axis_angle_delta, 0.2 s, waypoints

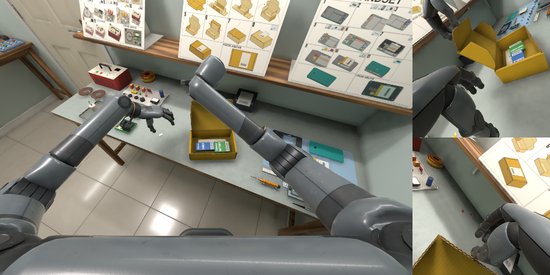R 671 2 1025, 8 -2 -100, 100 4 8, 18, tips 17 30 124, 25 64 125, 6 64 124, -14 65 121. L 594 208 906, 7 -16 -98, -44 88 -17, 77, tips 17 0 124, 28 -94 125, 6 -94 125, -17 -94 121. Base. Head 0 54. Camera 124 0 1469, 58 0 -81, 0 -100 0

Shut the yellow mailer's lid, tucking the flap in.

right position: -2.6 -0.2 0.6; rotation: 0.77 -0.64 -0.01 0.6; gripper: 4.9; thumb: 0.0 -2.0 -0.1; index: 0.1 1.4 0.0; middle: 0.0 1.4 0.0; ring: -0.1 1.1 0.0
left position: -0.1 0.0 0.0; rotation: 0.58 -0.50 0.65 0.2; gripper: 7.8; thumb: 0.0 0.0 0.0; index: 0.0 0.0 0.0; middle: 0.0 0.0 0.0; ring: 0.0 0.0 0.0
base: 0.0 0.0 0.0
